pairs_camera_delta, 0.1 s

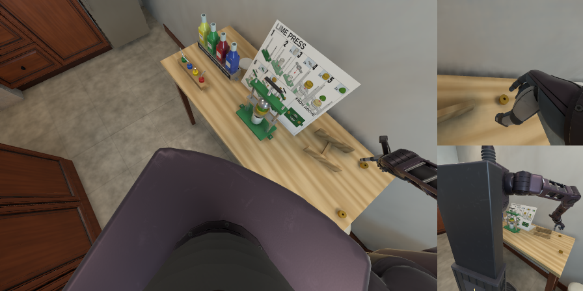R 633 60 603, 0 12 99, 100 3 -1, 35, tips 13 7 104, 13 72 105, 5 37 63, -9 34 56, -18 33 50. Base. Camera 682, 0 -32 -95

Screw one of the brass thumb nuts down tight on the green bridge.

position x=+32 y=+14 z=+21 rotation rx=+1.0 ry=+0.9 rz=+1.3 grip=-1 thumb thumb_x=+0 thumb_y=+0 thumb_z=+0 middle middle_x=+0 middle_y=-1 middle_z=+0 ring ring_x=+0 ring_y=+0 ring_z=+0 little little_x=+0 little_y=+0 little_z=+0 | base forward=+0 left=+0 turn_left=+0.0
